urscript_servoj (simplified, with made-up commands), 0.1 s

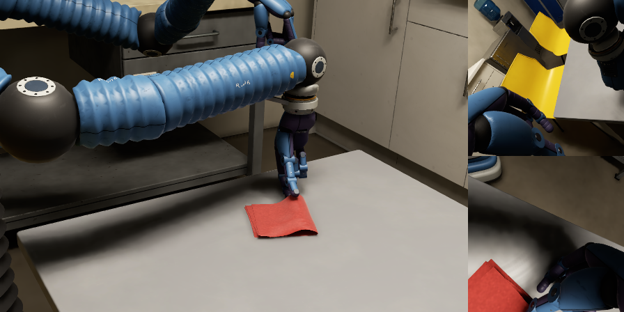R joints 88 7 -80 63 75 -93 -57, 870 42 25, 23 -58 -78, -28 72 -63, 21, tips 16 13 144, 16 63 141, 6 35 80, -9 32 70. L joints 67 42 -38 110 47 -99 42, 771 273 204, 0 0 -100, -100 0 0, 28, tips 16 -10 144, 15 -71 142, 6 -35 80, -9 -32 71. Torso joints 235. Camera 1002 -994 560, -21 89 -41, 97 24 3
right: servoj([1.5292, 0.1226, -1.3993, 1.1016, 1.3064, -1.6277, -0.9894])
right: rq_move(209)
right: set_thumb([0.016, 0.013, 0.144])
right: set_index([0.016, 0.063, 0.141])
right: set_middle([0.006, 0.035, 0.080])
right: set_ring([-0.009, 0.032, 0.070])
left: servoj([1.1756, 0.7407, -0.6559, 1.9266, 0.8176, -1.7278, 0.7263])
left: rq_move(194)
left: set_thumb([0.016, -0.010, 0.144])
left: set_index([0.015, -0.071, 0.142])
left: set_middle([0.006, -0.035, 0.080])
left: set_ring([-0.009, -0.032, 0.071])
set_torso([0.235])

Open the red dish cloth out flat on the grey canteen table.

right: servoj([1.5279, 0.1236, -1.4020, 1.0997, 1.3033, -1.6263, -0.9913])
right: rq_move(204)
right: set_thumb([0.015, 0.014, 0.144])
right: set_index([0.015, 0.072, 0.143])
right: set_middle([0.006, 0.034, 0.080])
right: set_ring([-0.009, 0.031, 0.071])
left: servoj([1.1773, 0.7391, -0.6565, 1.9248, 0.8174, -1.7282, 0.7255])
left: rq_move(199)
left: set_thumb([0.015, -0.011, 0.144])
left: set_middle([0.006, -0.034, 0.081])
left: set_ring([-0.009, -0.032, 0.070])
